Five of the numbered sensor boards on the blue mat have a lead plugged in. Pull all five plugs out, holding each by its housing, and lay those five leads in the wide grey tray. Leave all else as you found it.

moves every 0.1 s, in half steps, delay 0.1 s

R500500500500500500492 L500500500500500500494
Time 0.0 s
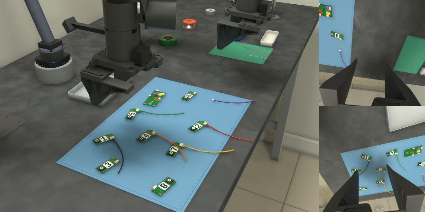C532 R477597408500600502546499589075 L545597472499600498549502587075

R507506494497508497500 L492496479490498501500
R517516487496520493476 L477490448475494501482
R526532480493534491500 L455490413460488505500
R530552475493546491473 L426492381447486510481
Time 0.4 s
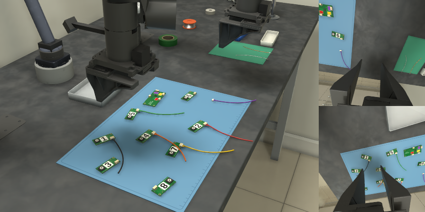C532 R478598408501600501550498587043 L544598469498600495548506588051

R529566469492554494500 L404486361438486515500
R529570469492556494500 L392480349433486519481
R527570470493556496500 L390476350431486519500
R525570470493556496500 L390476356433484520487
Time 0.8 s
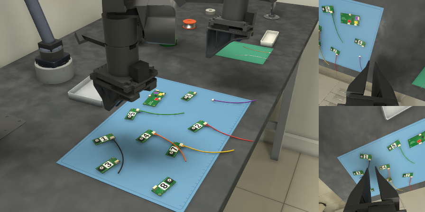C532 R480604405503600499565499576018 L531599455491597476544525586013

R521568469493554498500 L390474362435486522500
R517566470495550497500 L390470364435486522500
R511562472496544499500 L390466364434486522500
R506558476496534501500 L390462364434486524500
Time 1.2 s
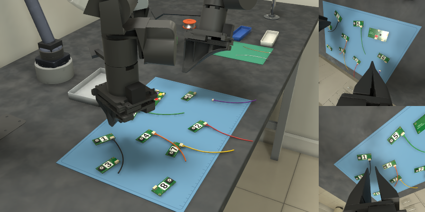C532 R482612401503600497582499558018 L512601438482586453535550579000

R499550482497524503500 L389456367432486525500
R494542487497514505500 L389450369432488525500
R493532489498508507500 L388460373437488526500
L388482379443488528500
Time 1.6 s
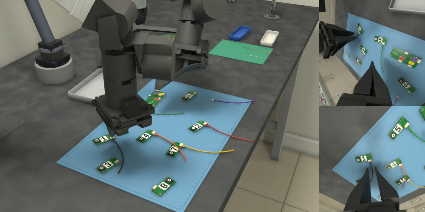C532 R481616400502600496586500552018 L497603425477574437527567569000

L393504390451486526500
L402532407462486521500
L417556425478488517500
L440568440492490508500
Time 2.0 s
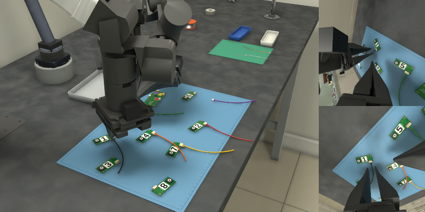C532 R481617400501600497586501551018 L478605410471556423518583554000

L465556456499492502500
L483540469502494499500
L496524478
hold
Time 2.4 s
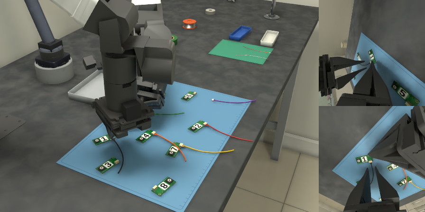C532 R481617400501600497586501551018 L473613408471558424516581556000

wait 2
R498518494 L502500479
R504526505502502499500 L498502471494496502500
R507536519505498496500 L494502462492496502500
R503544520505494496500 L490510457
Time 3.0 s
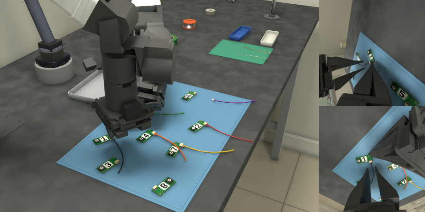C532 R481617400501600497586501551018 L473613408471558424516581556000

R497548518504492499500 L487516460
R494542514504492501500 L490530478498496501500
R489532513505492505500 L495546497504496501500
R478524517507494511500 L503574520518494499500
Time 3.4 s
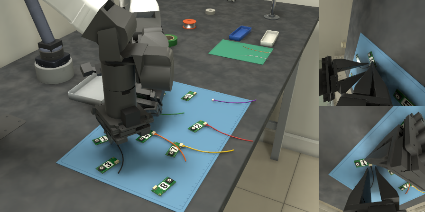C532 R481621401502600497585500553018 L471615405470557423515582555000

R463518523511494518500 L508608543532492497500
R455512531516496520500 L510636566546492494500
R450506537519496524500 L511658584556492493500
R450506537 L510662589558492492500
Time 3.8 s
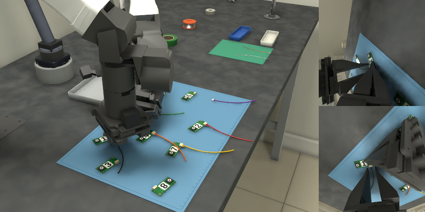C532 R480621402501600498585500553018 L471616404470556423515583554000

hold
R457506531516496520500
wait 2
R457506531516496520482
hold
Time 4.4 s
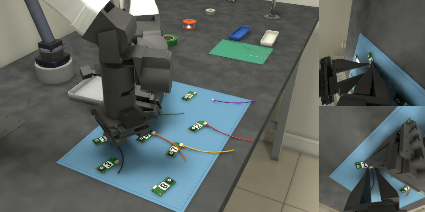C532 R479621402500600500585500553016 L471617404470557423515582555000

hold
hold
R462506527513496517500 L510658589
R485500512506498507500 L505656592559496494500
R511492493496502493500 L498652598562500498500
R537486475489510482500 L491650602562502500500
R559482457480516472500 L485648606563504501500
R561484450477506471500 L485646606
R562488446476492471500 L487646603560504500500
R562490446476490471500
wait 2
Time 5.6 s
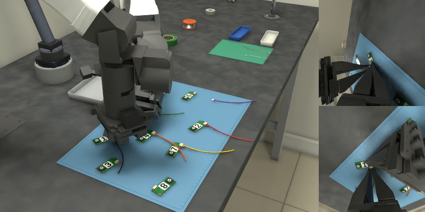C532 R480621401501600498585500553008 L470617405469557423515582555000

R554490456479494477500
hold
hold
R512472476490500494500 L491604579548504499500
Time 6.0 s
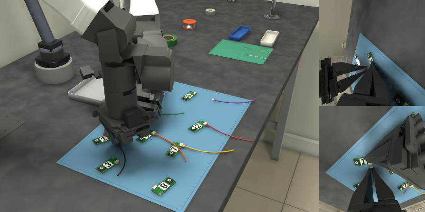C532 R481621399504600495583500556008 L470617405469556423515582555000

R479450493496502507500 L493560556532504497500
R466418513499508513500 L499514542520506499500
R458388536501516512500 L508470537513508501500
R470378566501524504500 L532444557508510500500
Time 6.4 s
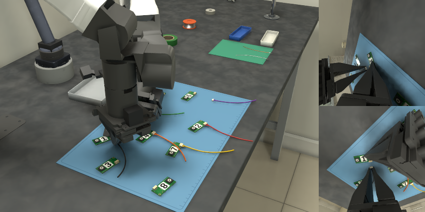C532 R480617399501600494583502555008 L471616405470556423515582554000

R483388596500530494500 L557424578502514501500
R478426622500530494500 L585422591494512500500
R467464638501530498500 L599440603
R459486644505532503500 L593472613498512499500
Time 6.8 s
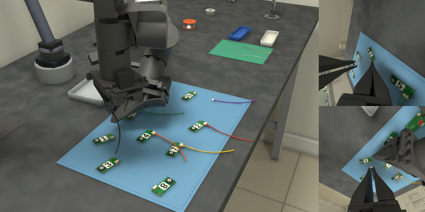C532 R479604413504600495587499549008 L481607412469557424516582554000

R453498646508532506500 L582498618
R453504646507532509500 L574506619
R459506646507530509500 L572498613
R463506645504530507500 L572480590498510499500
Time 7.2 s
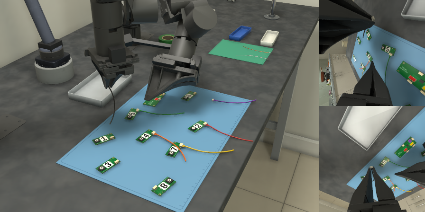C532 R474603435503600497590498543008 L498606426470558424517582555000

R465506644504528507500 L568466566493506496500
R472508649505526505500 L553464541493504496500
R484508654508522500500 L538462519491502496500
R495536640511514495500 L522462504
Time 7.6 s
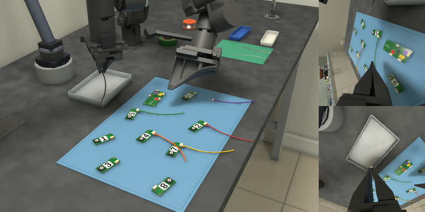C532 R468604456502600498592499538008 L509606436471558424516581556000

R506570619514508492500
R507592579511504495500
R503598543508502498500
R490588509499500504500
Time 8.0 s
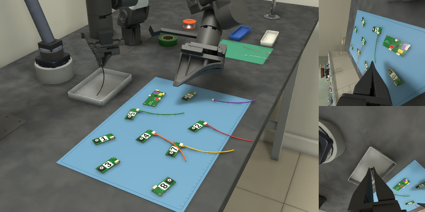C532 R467612471504600501593496537008 L511605436471557423516582555000

R482566495496500507500
R487542497
R490528501
hold
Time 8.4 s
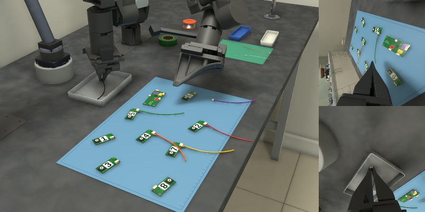C532 R465620470502600499593499537008 L511605436471557423516582555000

hold
R487496499501502504510
R482472497499500504500
R474450488498492507500
R468428476494480508500
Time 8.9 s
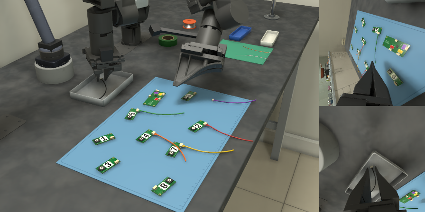C532 R465619470501600499593499537018 L511605436471557423516582555000

R483406455495466504500
R507396436499452496500 L506472498493500496500
R521420409500442492500 L518480512495492495500
R525454385498436492500 L530488533496480493500
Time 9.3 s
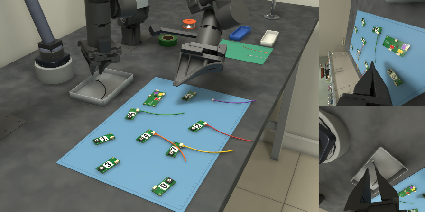C532 R463610465500600498588501548018 L511605436471557423516582555000

R527486379495430491500 L539496572498470494500
R524504377495426491500 L541504611503460495500
R517514375494424493500 L538514637508454498500
R522510378496424493500 L535516642510452497500
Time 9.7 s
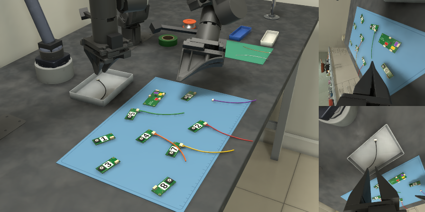C532 R468607449502600497574500568018 L515606447480558421510581558000

R541508385496428495500 L530510610508448498500
R559508397497430497500 L528500565503446497500
R573510420495434504500 L515490510498444499500
R590514444496438507500 L504478468491438498500
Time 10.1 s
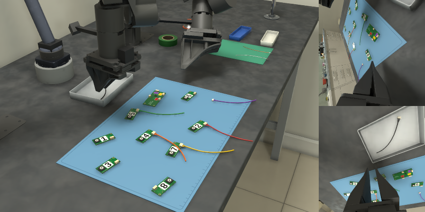C532 R471609434502600497556501583018 L517608464496562421497579562000

R612526469496444501500 L484474434487434499500
R616538483497454497500 L464470413484430502500
R601546489 L453470397483428505500
R585550491497482497500 L446468386483426507500
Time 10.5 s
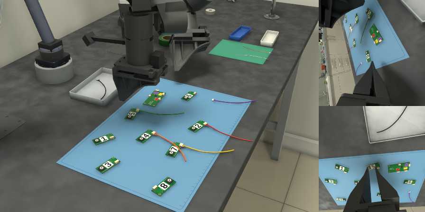C532 R486612429503600497535502594018 L510607458511562422484579560000

R562542491499492496500 L441472383483430507500
R543528492499498496500 L435480385485438506500
R531516492499500496500 L436502387489452507500
L439510390491466505500
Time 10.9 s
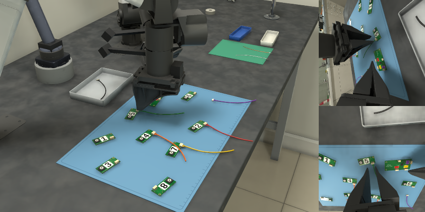C532 R494618428502600497528503596018 L492607441524561425469578554000

L453512411492478502500
L466514437494486502500
L485504461
L498496471494490500500
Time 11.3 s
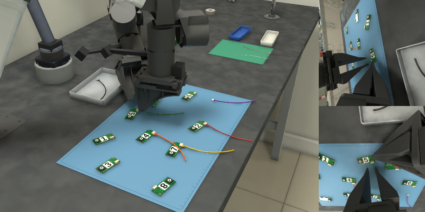C532 R495618428503600497529502596018 L482612430528563427465577553000

hold
hold
R509522512504500499500 L513488473493494498500
R501536527508502500500 L523494469493494496500
